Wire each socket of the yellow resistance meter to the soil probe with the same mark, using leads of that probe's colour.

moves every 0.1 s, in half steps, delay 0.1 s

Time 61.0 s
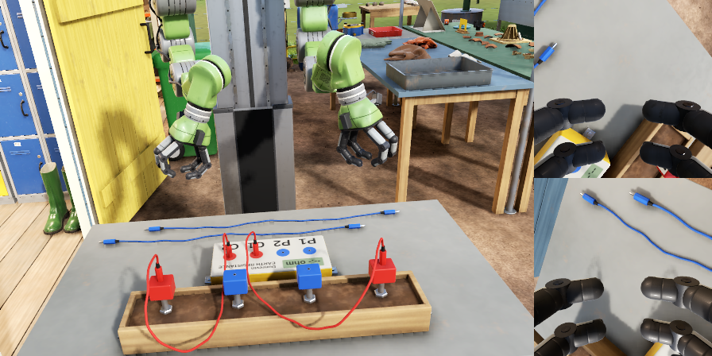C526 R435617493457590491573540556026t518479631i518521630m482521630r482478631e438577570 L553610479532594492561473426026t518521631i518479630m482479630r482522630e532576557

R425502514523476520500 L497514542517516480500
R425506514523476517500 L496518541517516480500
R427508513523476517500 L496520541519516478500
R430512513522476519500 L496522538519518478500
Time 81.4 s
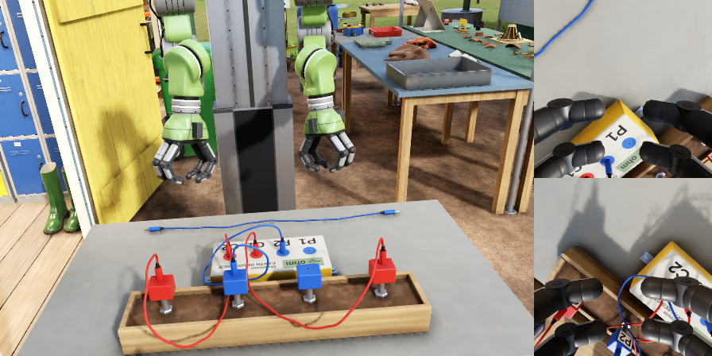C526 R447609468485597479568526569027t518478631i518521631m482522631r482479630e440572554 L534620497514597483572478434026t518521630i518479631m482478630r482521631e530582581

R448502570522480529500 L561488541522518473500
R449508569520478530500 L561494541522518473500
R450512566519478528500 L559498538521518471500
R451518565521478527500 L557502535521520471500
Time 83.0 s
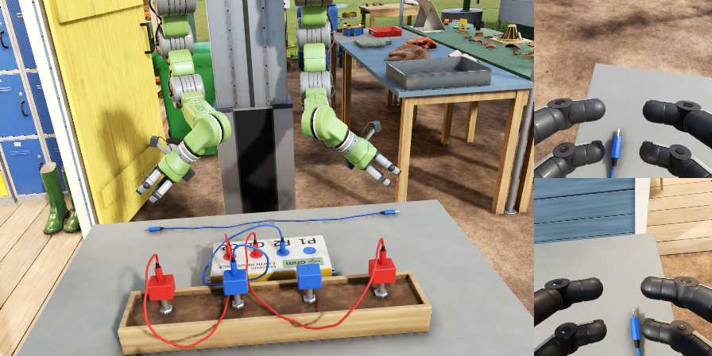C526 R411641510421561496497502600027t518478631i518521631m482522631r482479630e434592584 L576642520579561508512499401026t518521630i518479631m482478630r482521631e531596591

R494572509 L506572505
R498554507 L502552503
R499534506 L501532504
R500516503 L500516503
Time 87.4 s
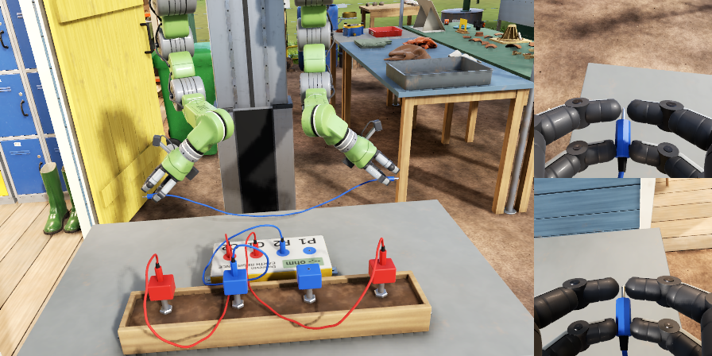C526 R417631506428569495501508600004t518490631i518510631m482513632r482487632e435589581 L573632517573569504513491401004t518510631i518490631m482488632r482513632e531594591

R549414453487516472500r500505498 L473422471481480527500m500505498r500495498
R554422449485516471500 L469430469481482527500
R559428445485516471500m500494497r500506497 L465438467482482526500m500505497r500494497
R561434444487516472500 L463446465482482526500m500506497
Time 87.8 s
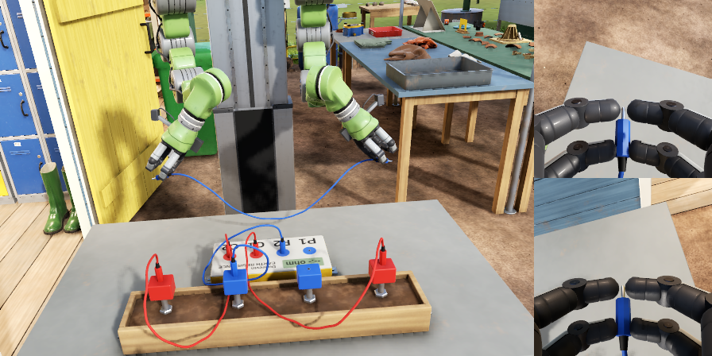C526 R429614495444583494515517597004t518490631i518510631m482512632r482488632e439580569 L566617509558582502529482406004t518510631i518490631m482488632r482512632e531589582

R565442440487516472500r500506497 L462454463482482526500r500493497
R569450438485516471500m500493497r500507497 L460460460482482526500
R572456436485514471500m500493496r500507496 L457468460482482526500m500507497r500493496
R572460436487514472500 L456474458481484524500m500507496r500493496
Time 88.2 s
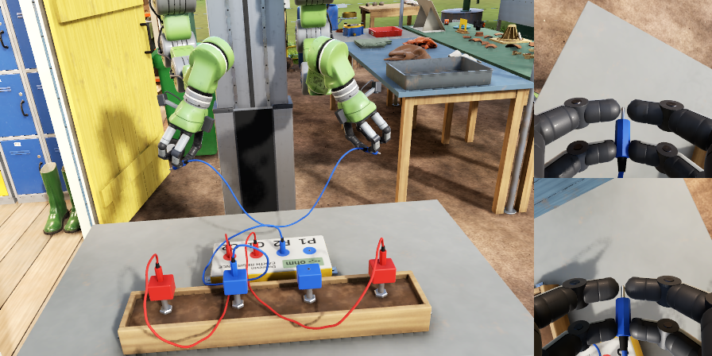C526 R446603479463592491532522592004t518490631i518510631m482512631r482488632e444569556 L556609499539592496547476415004t518510631i518490631m482488632r482512632e531581574

R573468434485514474500m500492496r500508496 L454480459481484524500
R575474433484514472500 L453486458481484524500m500508496r500492496
R576480432484514472500m500492496r500508496 L455490457482484526500m500508496
R578484431485514471500r500509496e513492470 L453496455482484526500e501486482
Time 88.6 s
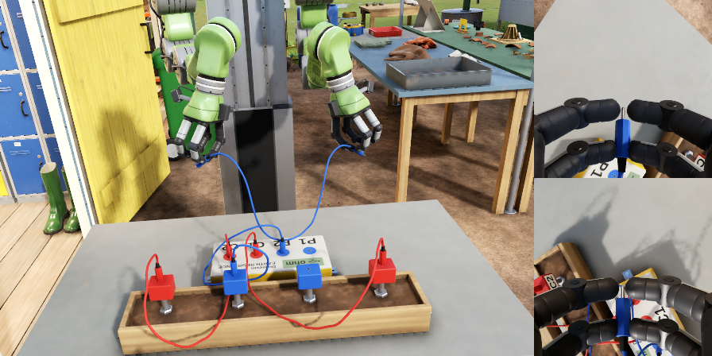C526 R463598464480597485546523586004t518490631i518510631m482512631r482488631e449561544 L546606489523596487561475425004t518510631i518490631m482488631r482512631e531577569

R578492431485514471500m500491495r500509495e522480453 L452502456479484526500m500509495r500491495
R577496429484514472500e519478456 L452508456479484526500
R577502429483514470500r500509495e520488460 L452514456479484526500e500508490
R575510430483514470500r500510495 L453522458481482527500m500510495
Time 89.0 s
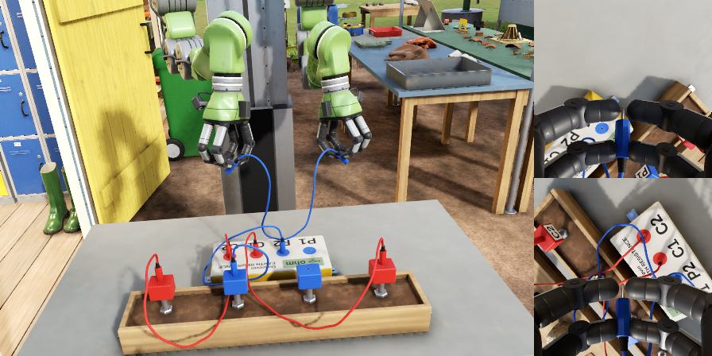C526 R481597449498597476560520578004t518490631i518510631m482512631r482488631e454557534 L535609479508597475574478437004t518510631i518490631m482488631r482512631e531577566

R575518433481516469500m500490495 L454528459479482529500
R572524436481516469500 L454534459478482527500r500490494
R568532441481516469500r500511494 L457540463478482527500
R563538444481516469500m500489494 L459548466478482527500m500511494
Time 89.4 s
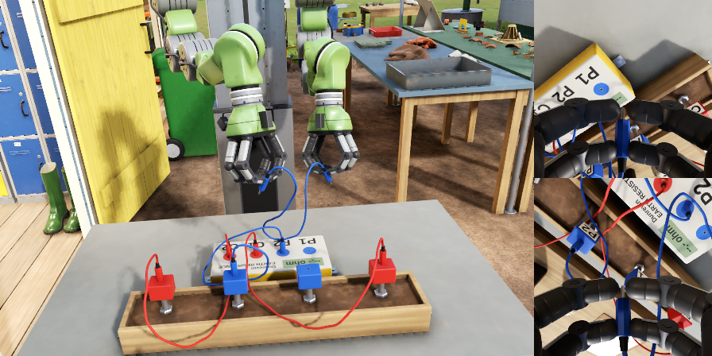C526 R495602436513593466571515569004t518490631i518510631m482512631r482488631e457557528 L526615470495593463585485449004t518510631i518490631m482488631r482512631e531581567

R557548449481516469500 L463554471478482527500r500489494
R551554454481514469500 L467560473479482529500
R542562463481514469500r500512494 L470566477479482529500m500512494
R534566472482516473500r500512493 L476570481479484526500r500489493
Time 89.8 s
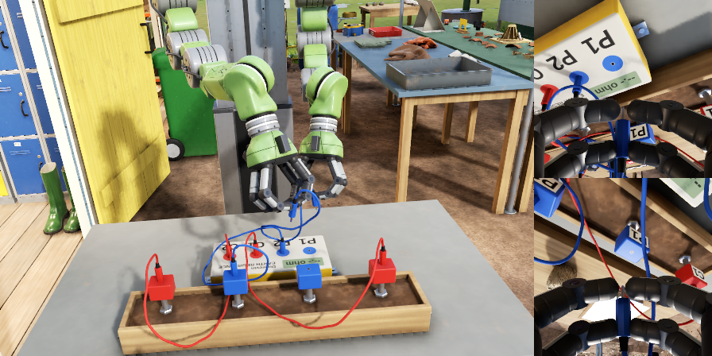C526 R507612426529584454581505559004t518490631i518510631m482512631r482488631e459562526 L519628463483584448593496463004t518510631i518490631m482488631r482512631e531588572

R523570480487510482500m500488493 L482572489485490516500m500512493r500488493
R513566488491504492500 L491568494492496506500
R506554495r500513493 L494554499m500513493
R500538500m500487493 L498534501
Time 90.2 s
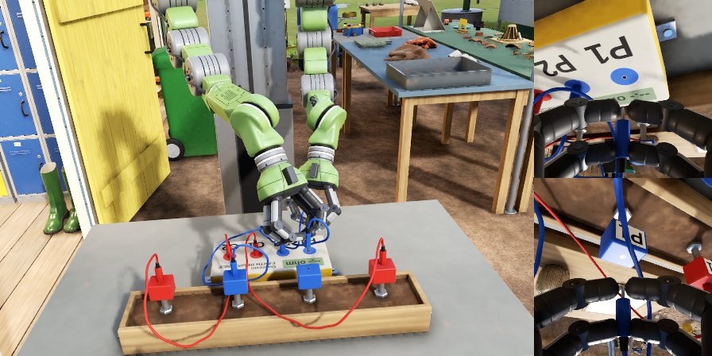C526 R511625422533579448584501555004t518490631i518510631m482512631r482488631e460565525 L516641461479579442594501467004t518510631i518490631m482488631r482512631e531593574

R497518502 L500516503
Rr500513492 L500504503r500487492
R496500505500500500500m500487492r500514492 Lm500514492
R498498504m500486492
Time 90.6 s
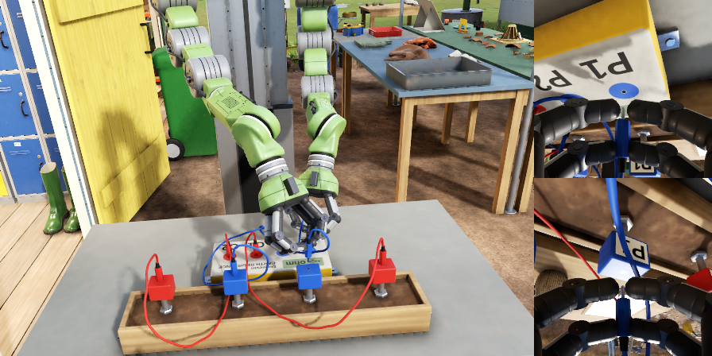C526 R511628422533579448584501555004t518490631i518510631m482512631r482488631e460566525 L516643461479579442594501467004t518510631i518490631m482488631r482512631e531593575

Lr500486492
R500500503 L500500503m500515492
R500508503496500495500r500515491 L500510503497500500500
R498516501494500492500m500485491 L501518504494500499500m500515491r500486491
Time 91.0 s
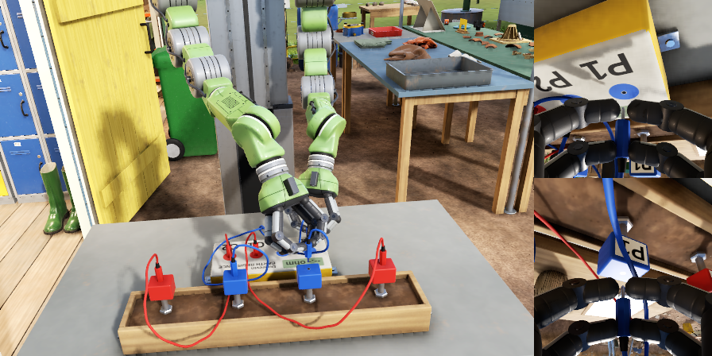C526 R511628422534578447584501555004t518490631i518510631m482512631r482488631e460567525 L516644461479578441594500467004t518510631i518490631m482488631r482512631e531593575

R497518502 L499518506496500501500r500485491
R498510501 L498512504
R500508503 L498510501m500516491
R498510504m500484491r500516490 L498510501502500499500
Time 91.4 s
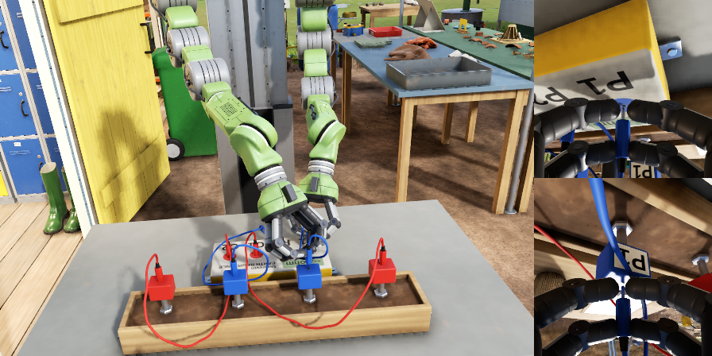C526 R511632422536576446584500554004t518490631i518510631m482512631r482488631e459568526 L516648461479577440594500467004t518510631i518490631m482488631r482512631e531594576

R498510504 L500508503515500494500m500516490r500484490
R498512504501502502500m500484490 L499506506530500490500
R498512504512502509500 L499504506536500488500
R496512505521500514500m500483490r500517490 L499506506533500487500m500517490
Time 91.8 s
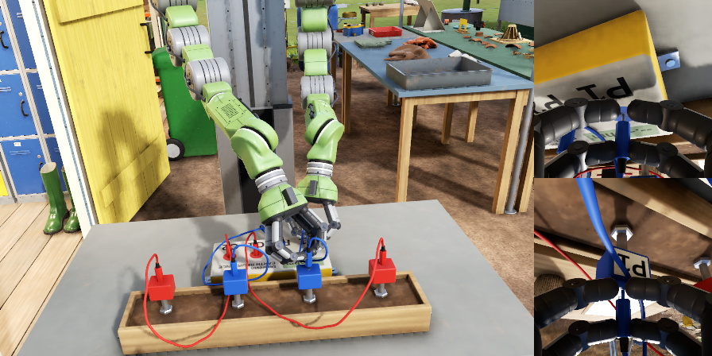C526 R511634422533578448584500554004t518490631i518510631m482512631r482488631e460566524 L516649462484587454594500467004t518510631i518490631m482488631r482512631e530591568

R498506504518500511500 L500504503522500493500r500483490
L501504502510500497500
Lm500517490r500483489
Rm500482490
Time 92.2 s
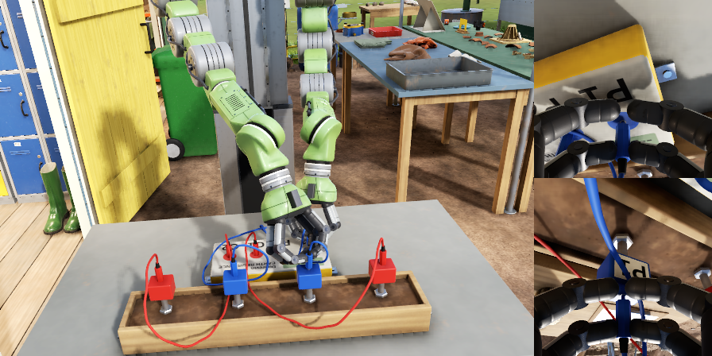C526 R511634422530583454584500554004t518490631i518510631m482512631r482488631e463558518 L517649462487592463594500467004t518510631i518490631m482488631r482512631e529589563

Rr500518490 Lr500482489
Rr500518489 L500500500m500518489
hold
Rm500481489 Lr500482488
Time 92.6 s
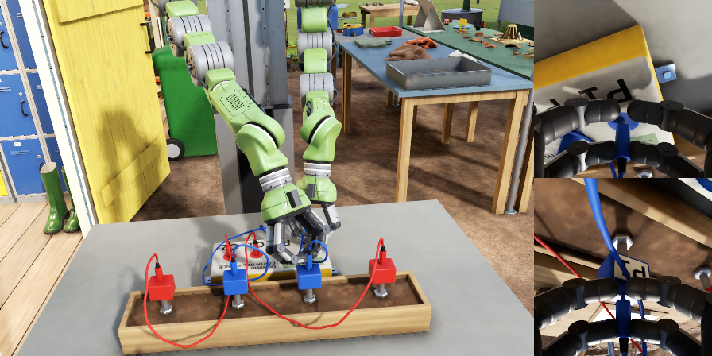C526 R511634422530583454584500554004t518490631i518510631m482512631r482488631e463558518 L517649462487592463594500467004t518510631i518490631m482488631r482512631e529589563

Rr500519489 Lr500481488
hold
Lm500519489
hold
Rm500480489 Lm500519488r500480487
Rt500499500i500501500m500481489 Lt500501500i500499500m500518488r500481487
R496508508501498502500t500494500i500507500m500487490r500513490 L498500501502500499500t500506500i500494500m500513490r500487489
Rt500489500i500511500m500493491r500507491 L498502501506500498500t500511500i500489500m500507491r500493490
R496510505i500510500m500495491r500505491 L498504501508500497500m500505491r500494490
R498508504m500496493r500504493 L498504501m500503493r500496492
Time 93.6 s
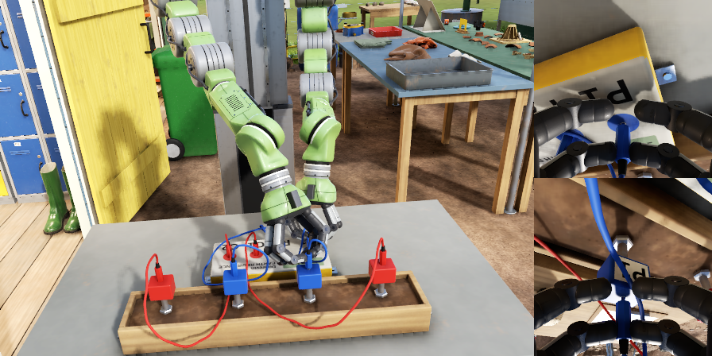C526 R511635422530584454584500554021t518481631i518518631m482513627r482488627e463557518 L517650462488593466594500467022t518519631i518482631m482488627r482513627e529588561

Rm500497496r500502496 Lm500502496r500497495
R498502507m500498499r500501499 L500500503m500501498r500498497
Rm500500501r500499501 Lm500499500r500500499
Rm500502502r500498502 L498498501m500498502r500501501
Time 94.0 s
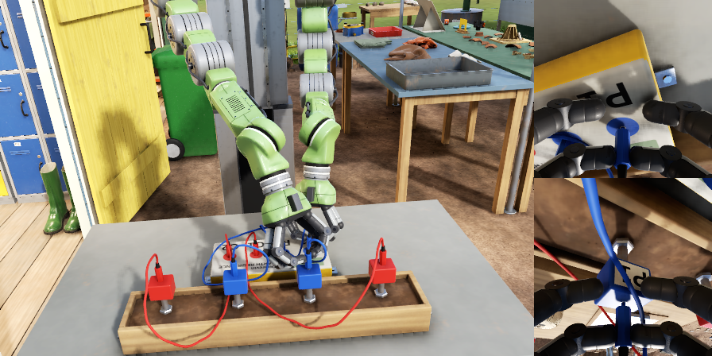C526 R511635422530584454584500554026t518479631i518521631m482513625r482487625e463556517 L517651462488593466594500467026t518521631i518479631m482487625r482513624e529588561

Rm500503503r500497503 Lm500496503r500503502
Rm500505504r500496504 Lm500495503r500504503
R500484503m500506504r500494504 L498490501490500503500m500494504r500506504
R500464503m500505503 L500474503474500509500m500495503r500506504
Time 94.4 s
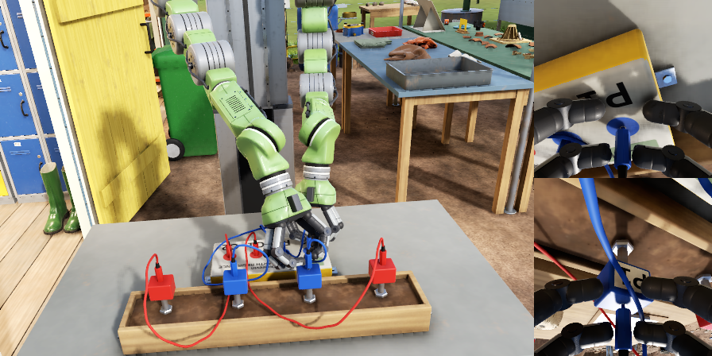C526 R511635421529584454584500554026t518479631i518521631m482517629r482483629e463556518 L516650462488592464594500467026t518521631i518479631m482482628r482517627e529589562

R498462504m500504502r500496502 L499472506474500509500
R498478507
Lr500501501
L499500498
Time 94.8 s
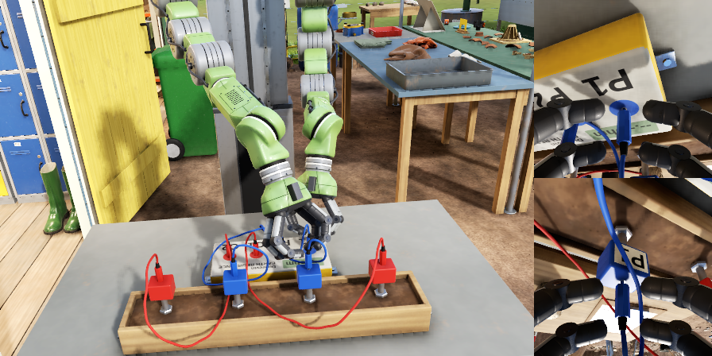C526 R511630422529584454584500554026t518479631i518521631m482521631r482479631e463557519 L516646462484587454594500467026t518521631i518479631m482479630r482521630e530591568

hold
hold
hold
R496494508
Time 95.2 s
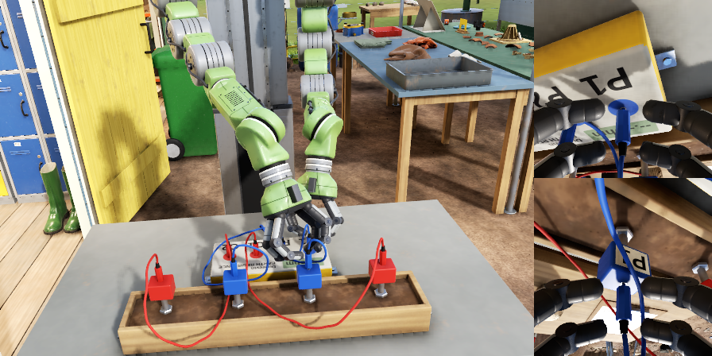C526 R511631421529584454584500554026t518479631i518521631m482521631r482479631e463557519 L516647462484587454594500467026t518521631i518479631m482479630r482521631e530591568

hold
hold
hold
Rt500502500i500499500m500499500r500501500 L500500500498500501500t500499500i500501500
